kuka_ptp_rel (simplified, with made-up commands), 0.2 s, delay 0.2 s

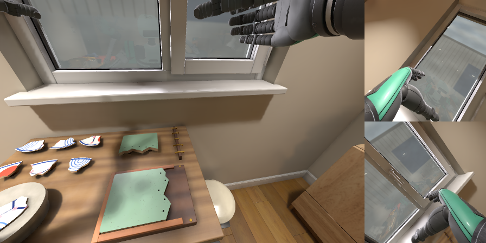R joints 97 47 -34 141 39 -95 136, 488 -92 421, 69 70 -16, 72 -69 9, 96, tips 15 -12 123, 21 106 124, 4 106 125, -13 107 122, -28 104 102. L joints 57 44 1 138 15 -72 104, 545 263 435, 88 -48 0, -44 -81 -39, 96, tips 15 12 123, 21 -106 124, 4 -106 125, -13 -107 122, -28 -104 102. Torso joints 121. Base. Camera 229 -5 389, 83 -10 -56, -9 -100 3

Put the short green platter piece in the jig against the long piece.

R: PTP_REL {A1 0.40, A2 -0.59, A3 -0.64, A4 -0.39, A5 -0.38, A6 -0.23, A7 -0.05}
L: PTP_REL {A1 -0.45, A2 0.05, A3 0.47, A4 -0.28, A5 0.26, A6 0.45, A7 -0.12}
SET_base({forward -10.4, left -42.2, turn_left 2.72})
